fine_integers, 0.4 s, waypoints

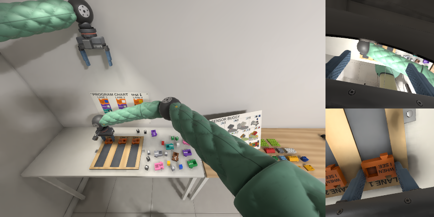R 655 427 26, -1 0 -100, 0 100 0, 57. L 756 352 575, 0 0 -100, 0 -100 0, 110. Camera 151 9 759, 77 0 -63, 0 -100 1
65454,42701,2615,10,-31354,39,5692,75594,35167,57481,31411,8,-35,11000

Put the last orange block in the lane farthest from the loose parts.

65459,42698,2623,4,-31355,38,6992,75586,35160,57492,31420,9,-17,11000
